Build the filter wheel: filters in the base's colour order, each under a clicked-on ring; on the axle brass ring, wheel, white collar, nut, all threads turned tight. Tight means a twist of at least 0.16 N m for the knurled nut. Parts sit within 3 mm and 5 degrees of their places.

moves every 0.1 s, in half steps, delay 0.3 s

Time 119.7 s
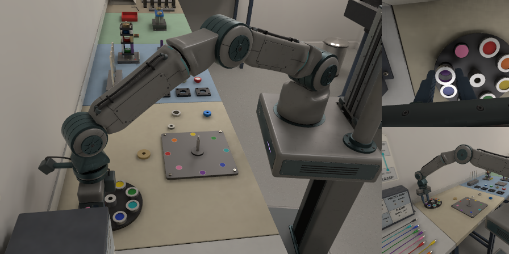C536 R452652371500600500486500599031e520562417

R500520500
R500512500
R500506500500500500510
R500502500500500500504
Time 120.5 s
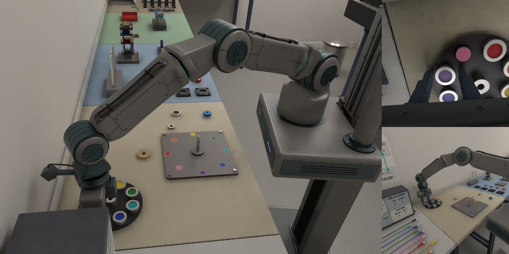C536 R452657371500600500486500599035e519564417

hold
R500486502
R500474502
R500480500
R500494500500500500483
R500502500
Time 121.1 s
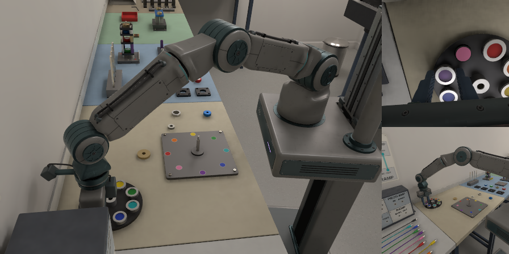C536 R452655371500600500486500599035e519562417

R500504500
R500508500
R500512500
R500518500
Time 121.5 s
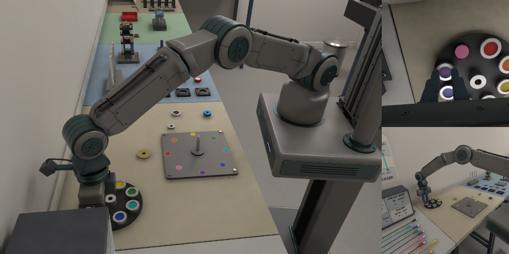C536 R452654371500600500486500599018e519562417

R500522500
R500532500
R502542501
R500542500
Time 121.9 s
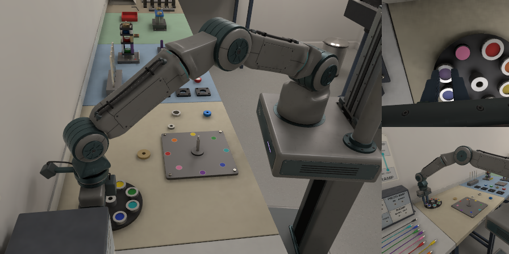C536 R452655371499600500486500599018e519564417

hold
hold
R500522500500502498500
R503498503500504498500
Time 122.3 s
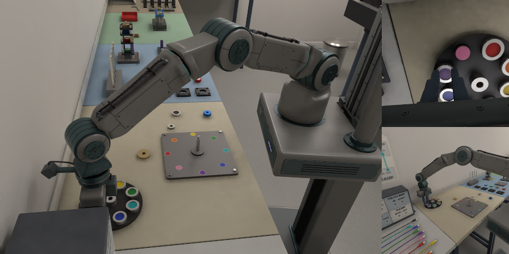C536 R452656371499600500486500599018e519564416

R507466523500508498500
R515436548500514500500
R524434575500516500500
R532458591500516500526
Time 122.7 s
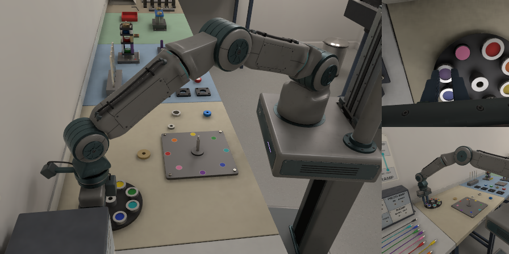C536 R452656371500600500487500599018e519563417

R533478599500518500500
R534486603500518500500
R534492603500516500500
R534494603500516500500
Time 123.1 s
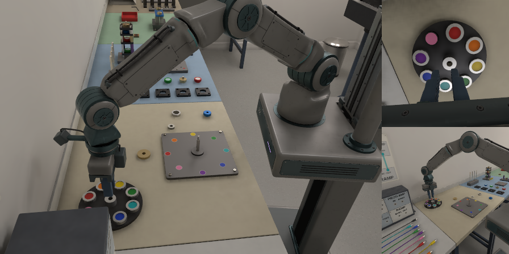C536 R458644388500600500500500600033e526541428

R534498603501516498500
R534502601501516498500
R532504601500516500500
R532504603500516500500
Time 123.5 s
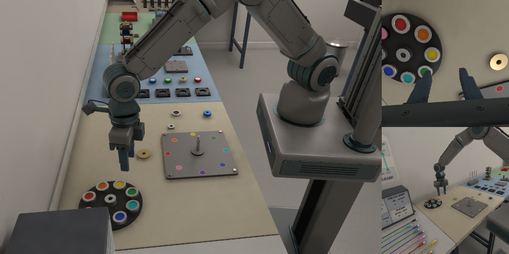C536 R464642408499600500512501599044e531531437

R534506603500516500500
R534508601501516498500
R534510603501518498500
R532512603500516500500
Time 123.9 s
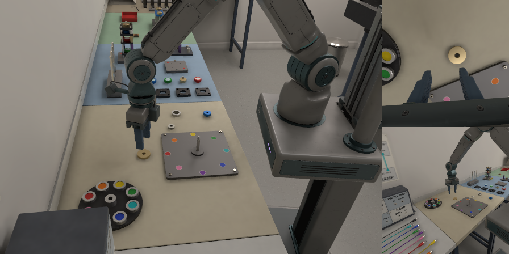C536 R472642430499600500524501597044e535524447

R532512601500516500500
R534514601500516500500
R534516601502516500500
R534516601502516500500
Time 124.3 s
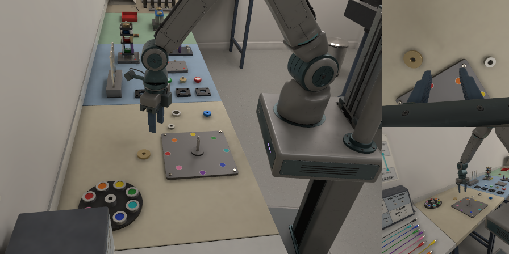C536 R480645456500600500537500593044e538519459

R531518598500518500500
R530520592500518500500
R524520575500516500500
R519518553500514500500
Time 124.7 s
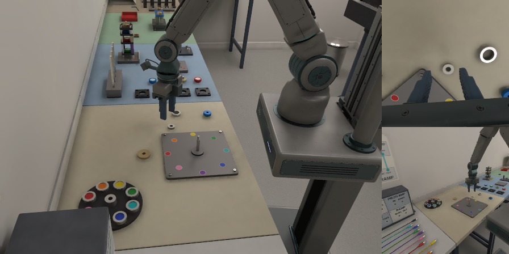C536 R487648475500600500547500588044e539518466

R511514530502510500500
R503508512502506500500
R500504502
R500500500
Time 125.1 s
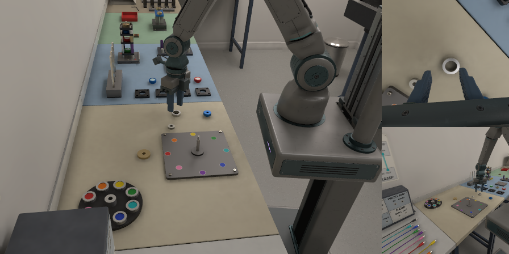C536 R492652491500600499558501582044e538520475

hold
hold
hold
hold
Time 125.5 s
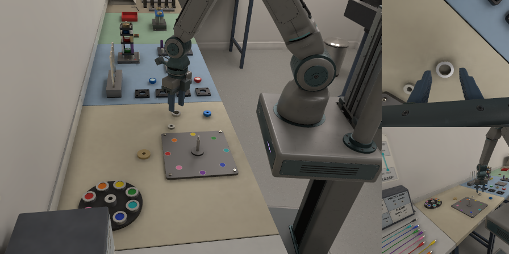C536 R493653493500600500560500580044e537520475

R500516500
R500530500
R500530500
R500522500
R500512500500502500500
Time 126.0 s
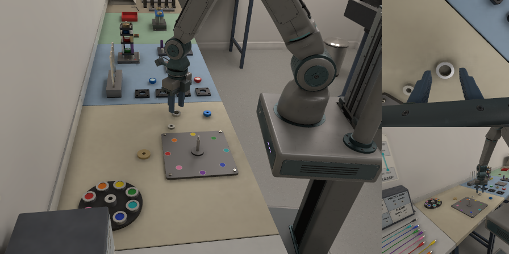C536 R493656493500600500560500580044e535522476

hold
hold
R502500500500500500460
R502500500500500500460
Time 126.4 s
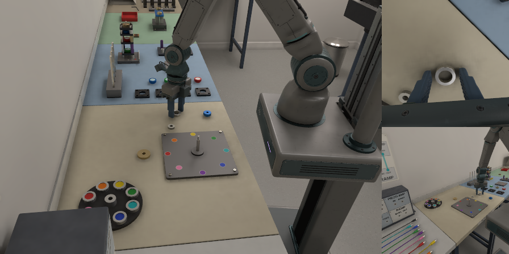C536 R493659493500600500560500580044e533524476

R500500500500500500460
R500500500500500500490
R500500500500500500490
R500500500500500500490
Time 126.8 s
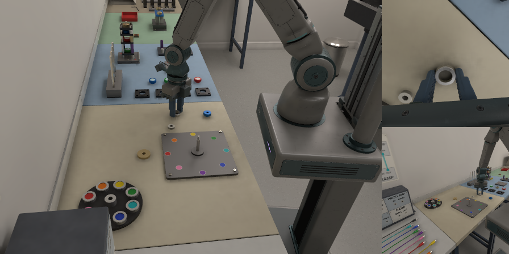C536 R493660493500600500560500580032e533524476

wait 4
R496484491500502500500
R491468478500504500500
R477466446500510500500
R466474417500516500500
R459478403500516500500
R458482401500516500500
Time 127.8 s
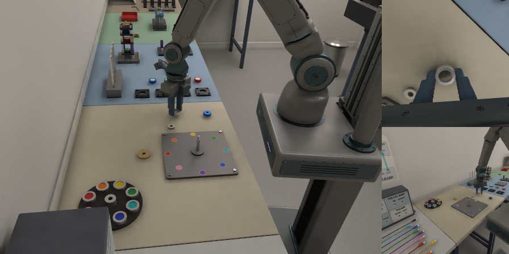C536 R492656491500600500561500579032e535522474

R459486403498518500500
R456490401498518500500
R458492399500518500500
R458492401500518500500
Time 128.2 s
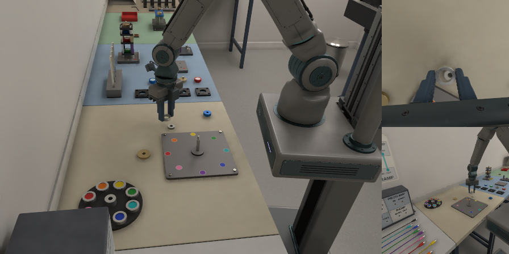C536 R482651468500600500572500570032e535522457

R458492401500518500500
R456494401500518500500
R456496401500518500500
R458496401498518500500
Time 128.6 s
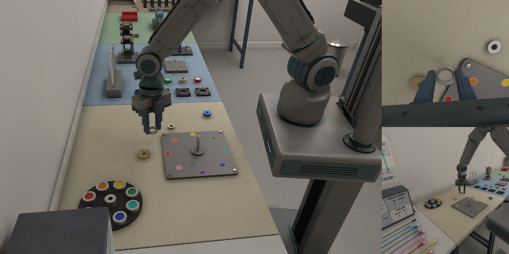C536 R473649447500600500581500559032e533526444

R458496401498518500500
R456498401500518500500
R456500399500516502500
R458500399500516502500
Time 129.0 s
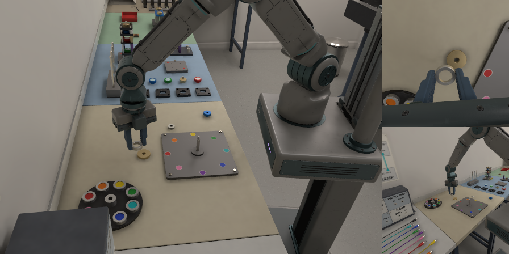C536 R465648427501600500587499549032e531532435

R458502401498518500500
R457504403498518500500
R457508405500518500500
R461510411500518500500
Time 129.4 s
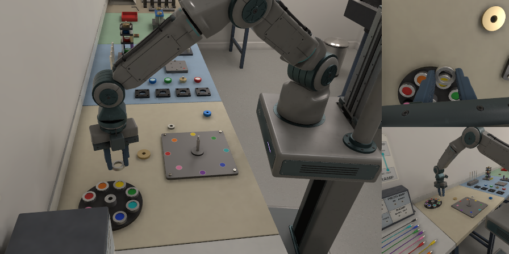C536 R455647405500600501593500537032e528542423

R469514427498518500500
R478516448499516502500
R487512472499512502500
R494508491
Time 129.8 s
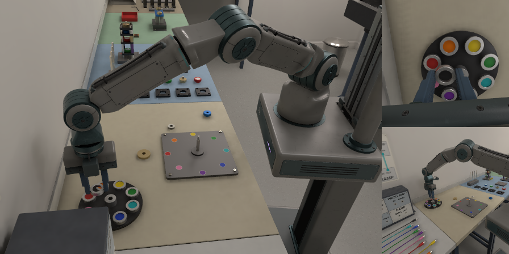C536 R446649384501600501597499523032e522560415

R498504500500502500500
R500502502500502500500
R500500500
hold
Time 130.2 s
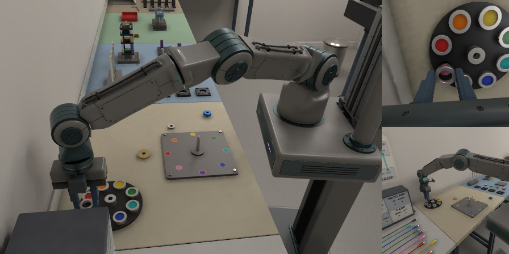C536 R443652377500600500599500515032e520569412

hold
R500508500
R500516500
R500520500
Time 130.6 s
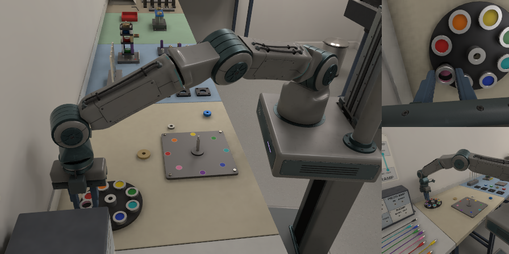C536 R443652377500600500599500514032e520569412

R500518500
R500512500
R500506500500500500510
R500502502500500500505
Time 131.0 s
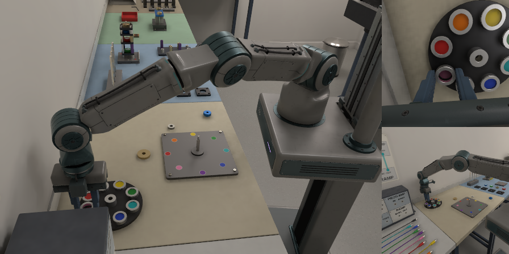C536 R443655377500600500599500514032e520571412

hold
hold
hold
R500500500
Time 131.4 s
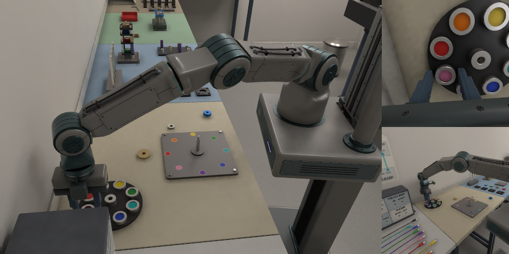C536 R443657377500600500599500514037e519571412

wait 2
R500484500
R500472500
R500478500
R500494500500500500481
R498502500
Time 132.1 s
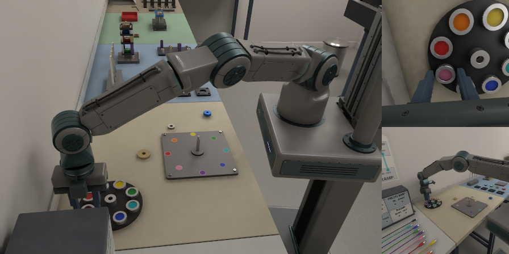C536 R443654377500600500599500514037e520570412

R500504500
R500508502
R500512500
R500518500
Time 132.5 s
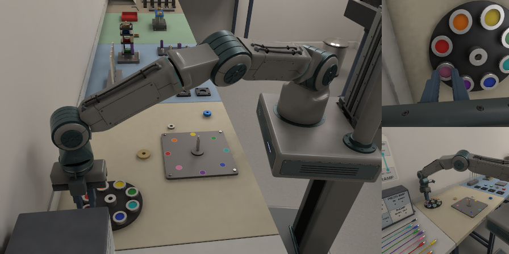C536 R443654377500600500599500514018e520570412

R500522500
R500532502
R500540502
R500542500
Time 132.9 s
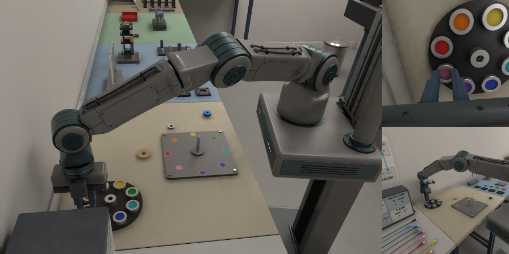C536 R443655377499600500599501514018e519571412

hold
hold
R500522500500496498500
R501500504500490498500
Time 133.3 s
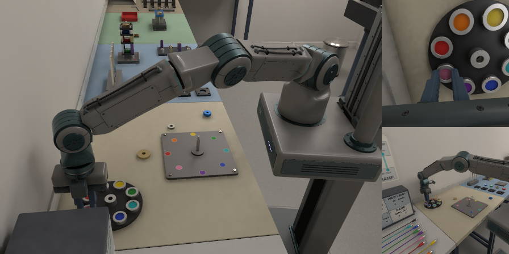C536 R443655377499600500599501514018e519572412

R508464515500478500500
R516430531500466502500
R527428555500460500500
R537454580500460500533
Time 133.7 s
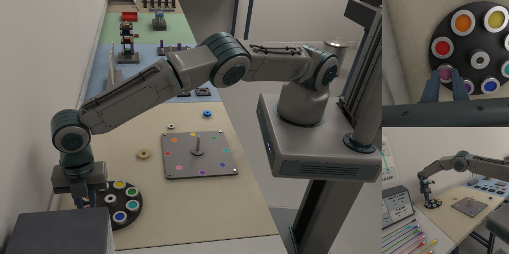C536 R443655378501600500598499519018e519571412

R542478591500462500500
R547492594500462500500
R545506596500462500500
R543512595500460500500
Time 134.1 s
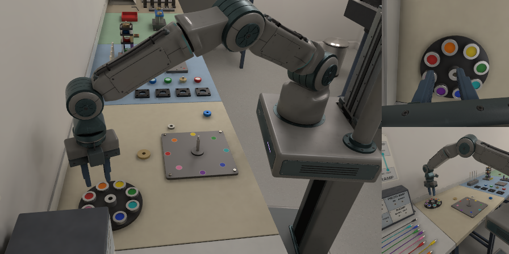C536 R449642391499600500588501547050e525551418

R545518594501460498500
R544524592502462500500
R541528589500462500500
R537528582500460500500
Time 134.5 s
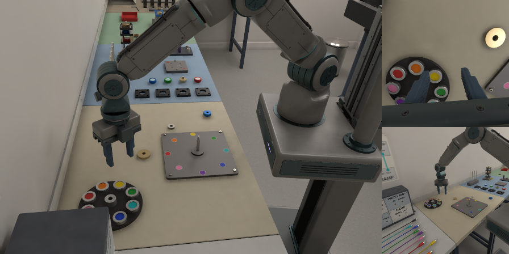C536 R459644412499600499571501571051e530536429

R529528563502462500500
R520526543502464500500
R509518522500474500500
R504510509500482498500
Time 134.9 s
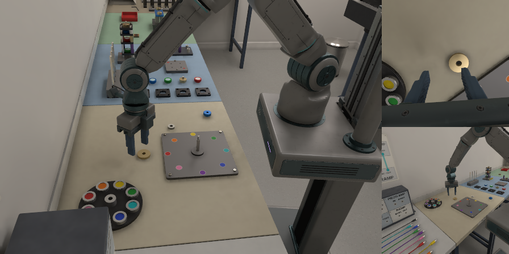C536 R468650431499600500547501588051e530530441

R500504500500470500500
R500500500500452500500
R500500502500444500500
R498500500500446500500
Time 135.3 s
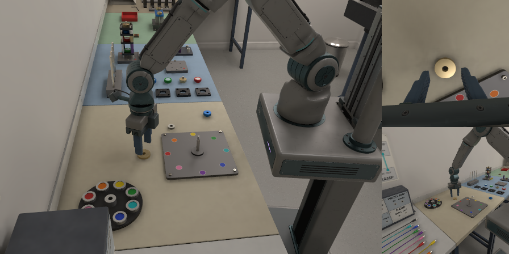C536 R470653435500600500528500596051e529530445

R500500498500464500500
R500500500500486500500
hold
R500500500500500500500
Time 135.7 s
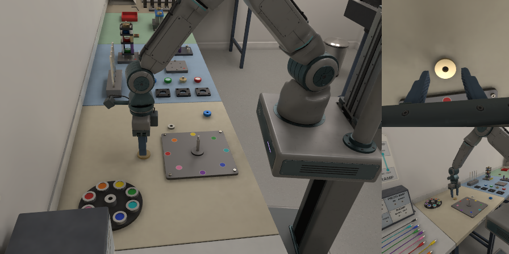C536 R470653435500600500489500599051e528530449

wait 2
R500514500
R500530500
R500532500
R500522500
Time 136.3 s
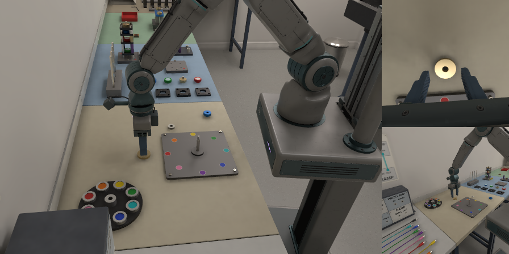C536 R470653435500600500486500599051e528530450

R500512500
hold
hold
R502498500500500500460
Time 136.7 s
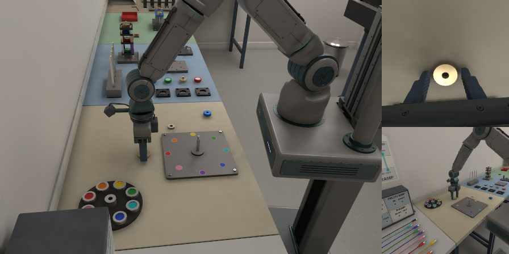C536 R470660435500600500486500599051e524533449

R502498500500500500460
R500500500500500500461
hold
hold
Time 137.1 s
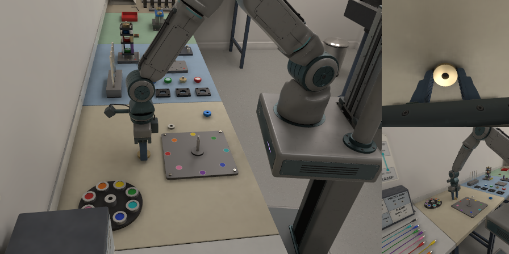C536 R470660435500600500486500599039e524533449

hold
R504484501
R515466503
R540450505
R563444506
R578442507
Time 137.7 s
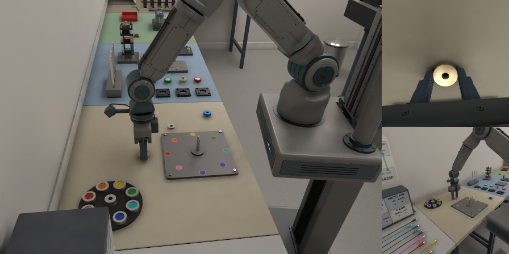C536 R470659435500600500486500599039e525532449

R584446509
R589450510
R591456510
R588468508
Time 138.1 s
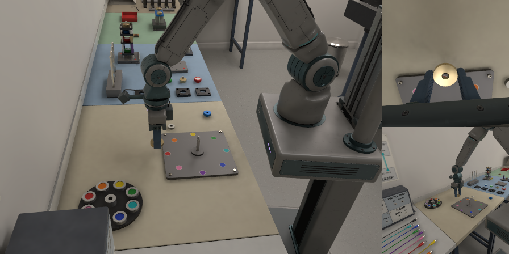C536 R482647436500600500486500599039e537521451

R580482508
R559502507
R538518504
R517518502
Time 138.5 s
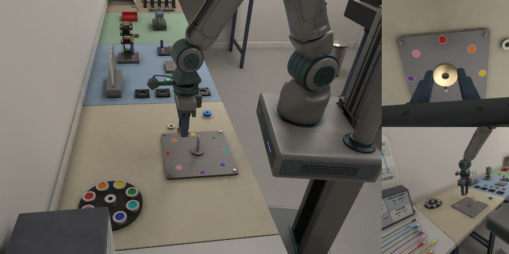C536 R504637438500600500486500599039e558509455

R504510501
hold
hold
hold
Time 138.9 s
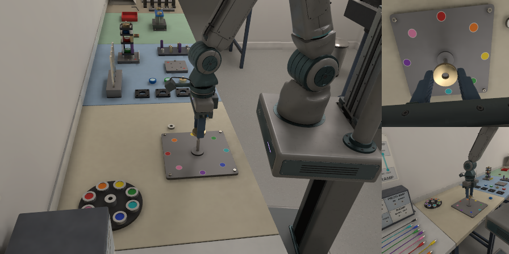C536 R511640438500600500486500599039e558509455

hold
R500506500
R500514500
R500522500
R500526500
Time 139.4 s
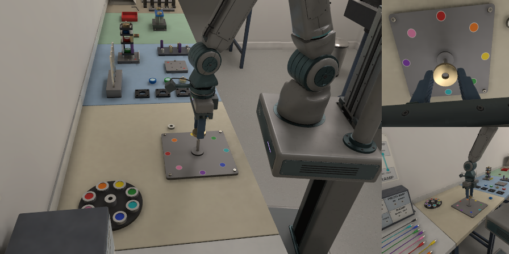C536 R511640438500600500486500599039e558509455

R500536500
R500544500
R500548500
R500546500
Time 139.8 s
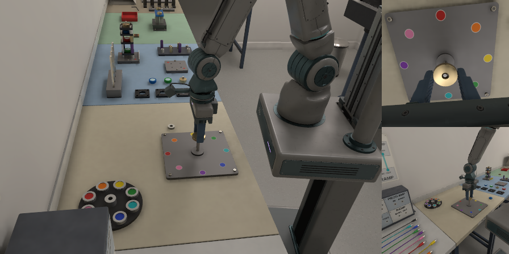C536 R511645438500600500486500599039e554511454

R500530500
R500512500
hold
R500502500500500500510
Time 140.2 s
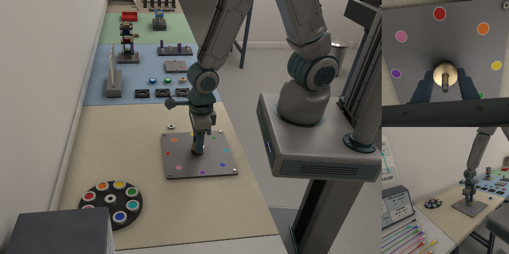C536 R511655438500600500486500599038e545516451

R500502500500500500508
hold
hold
hold
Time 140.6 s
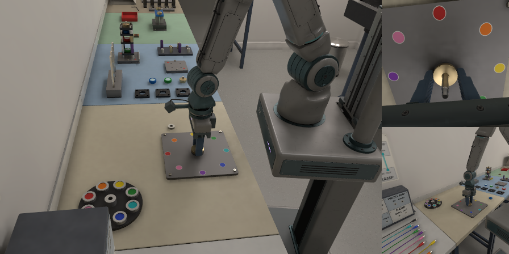C536 R511656438500600500486500599040e544517450

hold
R500478500
R500452500
R500424498
R492408492
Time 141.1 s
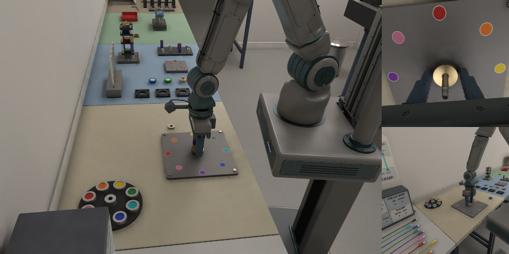C536 R511656438500600500486500599046e544517450

R466424467
R437452441500500500494
R421482426
R420498422
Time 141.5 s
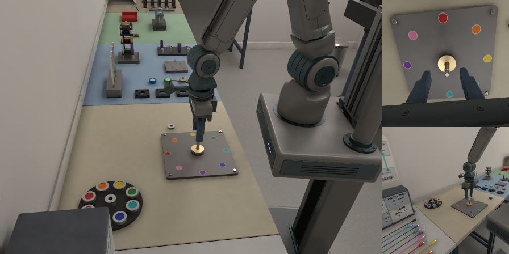C536 R509639437500600500486500599046e556510454

R420508422
R420516422e443548448
R421520424
R421522424
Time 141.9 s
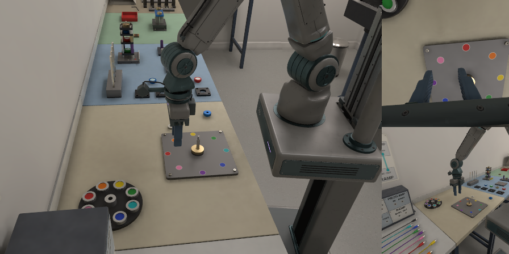C536 R490636419500600500486500599040e547516446

R421526426
R423530426
R425532427
R431534432
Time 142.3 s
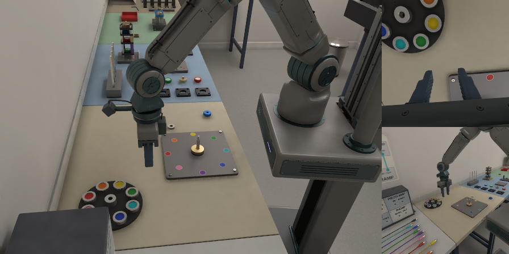C536 R475640404500600500486500599040e538525438

R445532447
R458528462
R477518479
R492510492
